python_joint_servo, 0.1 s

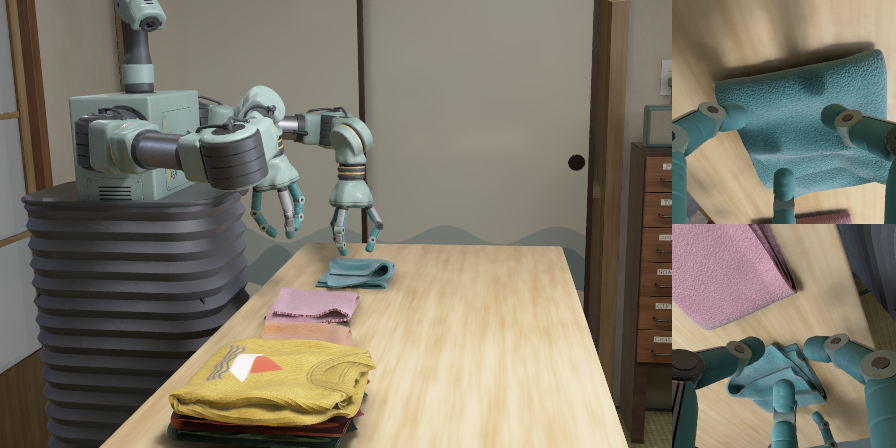R joints 88 36 -75 139 -129 115 123, 355 -102 966, 14 14 -98, -51 86 5, 34, tips 0 -25 147, 22 13 147, -22 13 147. L joints 84 33 -87 111 -127 106 60, 449 106 882, -1 -7 -100, 96 26 -3, 62, tips 0 39 146, 33 -19 146, -34 -19 146. Torso joints 326. Base. Camera 749 -1613 1290, -19 96 -20, 98 18 -3
right.servo_j([1.532, 0.627, -1.316, 2.424, -2.253, 2.011, 2.152])
right.gripper.move(0.034)
right.move_thumb(0.000, -0.025, 0.147)
right.move_index(0.022, 0.013, 0.147)
right.move_middle(-0.022, 0.013, 0.147)
left.servo_j([1.460, 0.572, -1.523, 1.943, -2.223, 1.846, 1.049])
left.gripper.move(0.062)
left.move_thumb(0.000, 0.039, 0.146)
left.move_index(0.033, -0.019, 0.146)
left.move_middle(-0.034, -0.019, 0.146)
torso.move(0.326)
base.move(0.000, 0.000, 0.000)

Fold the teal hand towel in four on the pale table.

right.gripper.move(0.035)
right.move_index(0.023, 0.013, 0.147)
left.servo_j([1.455, 0.513, -1.572, 1.927, -2.277, 1.861, 1.082])
left.move_index(0.034, -0.019, 0.146)
left.move_middle(-0.034, -0.020, 0.146)
